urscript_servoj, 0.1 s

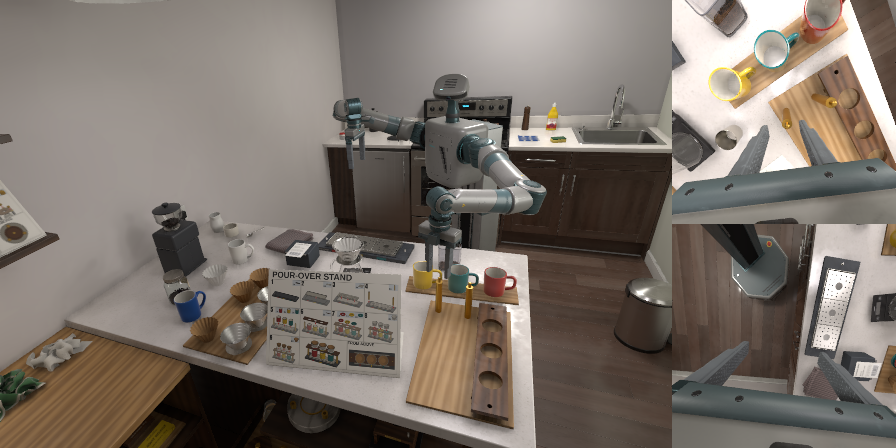R joints 112 32 -83 109 -66 101 -51, 511 -117 357, 0 0 -100, 75 67 0, 128. L joints 77 71 -65 82 84 -102 33, 571 616 175, 0 -1 -100, -40 92 -1, 56. Torso joints 790. Base. Camera 1239 1510 923, -30 -84 -45, -92 38 -10
servoj([1.9529, 0.5564, -1.4474, 1.9025, -1.1553, 1.7597, -0.8932]) # right
rq_move(0) # right
servoj([1.3379, 1.2427, -1.1277, 1.4277, 1.4669, -1.7749, 0.5702]) # left
rq_move(143) # left
set_torso([0.790])
set_base([0.000, 0.000, 0.0000])

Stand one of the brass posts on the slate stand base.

servoj([1.3025, 1.2457, -1.1352, 1.4137, 1.4612, -1.7311, 0.5530]) # left
set_base([0.000, 0.000, 0.0003])
